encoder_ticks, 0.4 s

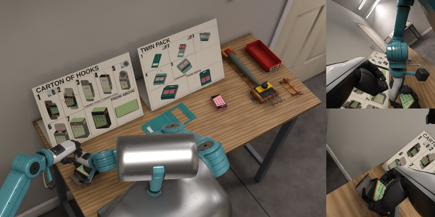R joints 52 19 -78 108 14 -88 75, 435 -12 41, 1 1 -100, 100 9 1, 58, tips 15 10 125, 21 83 126, 4 83 126. L joints 58 43 -56 116 91 -50 -24, 416 30 217, 6 -39 -92, -15 91 -40, 7, tips 16 -36 124, 21 -58 125, 4 -58 125. Torso joints 360. Base. Camera -318 417 1567, 42 -45 -79, -65 -76 9
2636,2262,1162,3281,2203,1043,2897,58,15,10,125,21,83,126,4,83,126,2713,2533,1413,3363,3080,1477,1774,7,16,-36,124,21,-58,125,4,-58,125,360,0,0,2048

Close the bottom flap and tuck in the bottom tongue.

2625,2302,1195,3321,2230,1089,2899,44,17,41,119,20,63,123,4,71,124,2714,2532,1413,3363,3078,1477,1776,7,16,-36,125,21,-58,125,4,-58,125,360,0,0,2048
